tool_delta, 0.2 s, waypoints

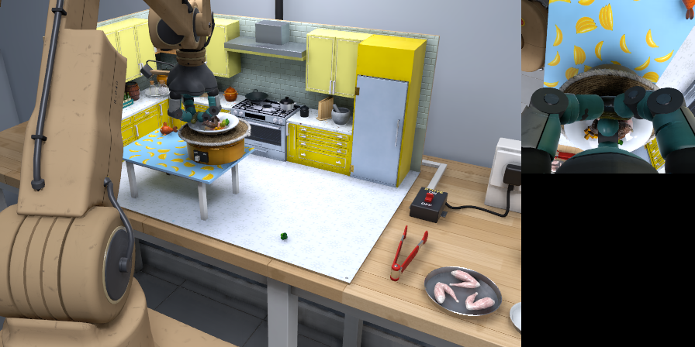R -156 415 1047, -5 100 1, 65 3 76, 16, tips 0 -16 108, 16 9 109, -18 10 111. Camera 615, -1 47 88, 100 2 0

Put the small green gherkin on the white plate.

R500500500500500500506t500496500i504502499m497502498
